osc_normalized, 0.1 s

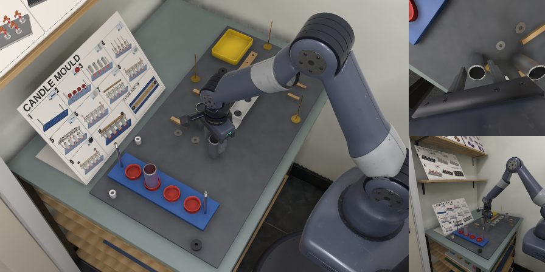R 508 58 82, 0 0 -100, 96 -28 0, 52. Base. Camera 102 642 1166, 34 -44 -83, -79 -62 1

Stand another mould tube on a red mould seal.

[0.000, 0.000, 0.000, 0.000, 0.000, 0.000, 0.44, 0.000, 0.000, 0.000]
